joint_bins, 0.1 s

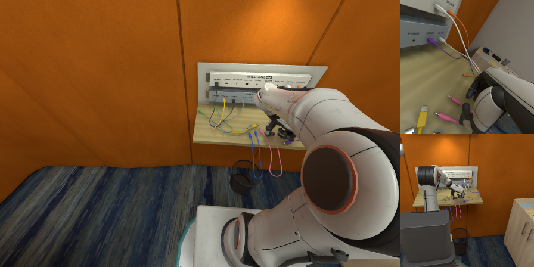R joints 8 -4 121 -64 70 80, 499 -198 895, 4 -4 -100, 10 -99 4, 4, tips 24 48 155, 25 85 157, 9 62 106, -14 57 94, -31 55 84. Torso joints 353. Base. Camera 19 161 1418, 67 4 -74, 7 -100 0

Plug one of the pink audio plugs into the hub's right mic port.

129 126 133 130 116 125 8 128 128 128 128 128 128 128 128 128 128 128 128 128 128 128 128 128 128 128
